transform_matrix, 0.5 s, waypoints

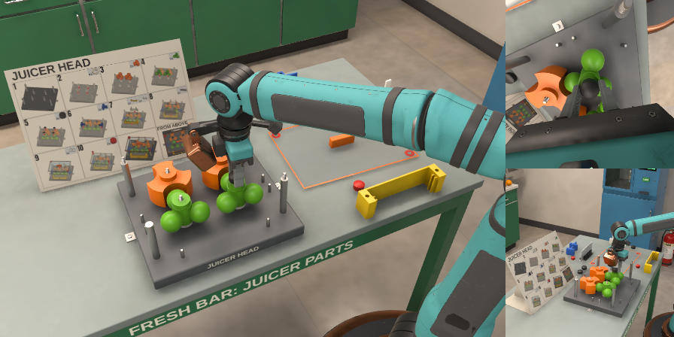R 477 241 122, 1 1 -100, -99 16 -1, 33. Base. Camera -253 559 884, 66 -32 -68, -45 -89 -1
matrix: -0.163 -0.987 0.007 0.477 -0.987 0.163 0.008 0.241 -0.009 -0.006 -1.000 0.122; gripper: 0.033
base: 0.000 0.000 0.000

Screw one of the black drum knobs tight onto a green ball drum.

matrix: -0.975 -0.223 0.005 0.477 -0.223 0.975 0.005 0.240 -0.006 0.004 -1.000 0.122; gripper: 0.027
